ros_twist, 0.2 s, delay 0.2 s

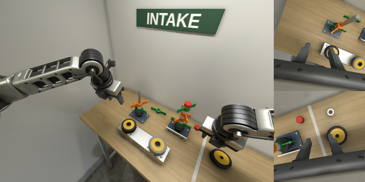R 424 -190 928, 32 -15 -94, -44 -90 0, 46. L 436 220 1022, 34 -6 -94, -18 -98 0, 50. Base. Camera 123 26 1340, 76 24 -61, 30 -95 0

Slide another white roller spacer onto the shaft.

right_twist: {linear: {x: 0.083, y: -0.134, z: -0.054}, angular: {x: 0.02, y: 0.03, z: -0.48}}
right_gripper: {position: 0.046}
left_twist: {linear: {x: 0.000, y: 0.000, z: 0.000}, angular: {x: 0.00, y: 0.00, z: 0.00}}
left_gripper: {position: 0.050}
cmd_vel: {linear: {x: 0.000, y: 0.000}, angular: {z: 0.00}}
